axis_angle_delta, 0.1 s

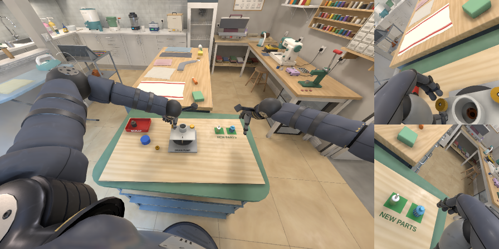R 671 -73 168, 0 0 -100, 97 24 0, 96, tips 15 -12 123, 21 106 124, 4 106 125, -13 107 122, -28 104 102. L 551 286 140, 0 0 -100, -75 -66 0, 29, tips 15 -25 125, 24 -68 126, 6 -69 125, -10 -41 62, -21 -39 56. Base. Head 22 46. Camera 125 30 647, 65 26 -72, 38 -93 0

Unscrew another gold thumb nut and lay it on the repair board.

right position: 0.0 0.0 0.0; rotation: -0.89 -0.44 -0.12 0.1
left position: 0.0 0.0 0.0; rotation: 0.00 0.00 -1.00 25.5; gripper: 2.8; thumb: 0.0 0.0 0.0; index: 0.0 0.0 0.0; middle: 0.0 0.0 0.0; ring: 0.0 0.0 0.2; little: 0.1 0.1 0.3
base: 0.0 0.0 0.0
